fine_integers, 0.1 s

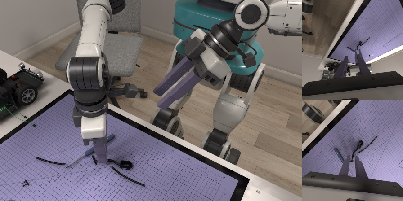R 608 -47 41, 0 0 -100, 76 65 0, 20. L 477 47 186, 42 -49 -76, 73 68 -3, 36. Camera 882 276 601, -62 -40 -68, -55 84 1
60835,-4669,4128,-13117,-28526,27,2024,47729,4672,18583,9821,22801,-3935,3569

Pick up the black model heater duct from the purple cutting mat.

60835,-4668,2428,-13156,-28515,38,2024,47736,4692,18584,9818,22805,-3928,3569
